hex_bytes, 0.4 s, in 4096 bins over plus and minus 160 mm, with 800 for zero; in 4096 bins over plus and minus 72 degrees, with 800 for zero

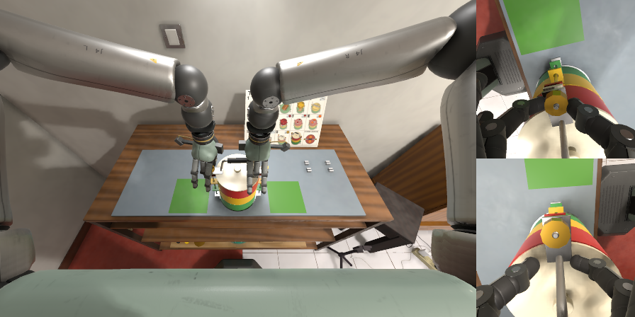R 58 476 331, -1 100 1, 1 1 -100, 32, tips 0 -27 143, 23 97 134, 0 23 145, -23 100 131. L -96 469 325, 0 100 0, 30 0 95, 19, tips 0 20 144, 23 -79 145, 0 -17 146, -23 -78 145. Base. Head 0 52. Camera 698, 0 79 61, 100 0 0

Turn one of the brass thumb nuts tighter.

800800800800800800B708008008008008008008008008008008008008008018007F9803868F79800800800800800800800800800800800800800800800800800
